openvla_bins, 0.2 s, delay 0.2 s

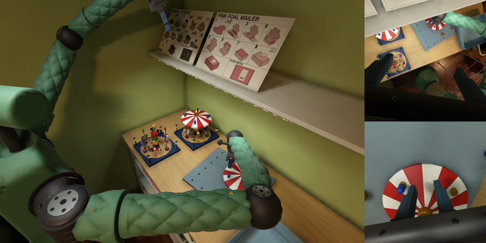R 294 259 1132, 4 82 58, 41 -54 74, 31. L -62 -418 832, 36 82 43, 5 45 -89, 110. Base. Camera 968, -4 -82 -58

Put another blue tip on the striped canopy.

139 113 159 128 128 128 72 128 128 127 128 128 128 255 128 128 128
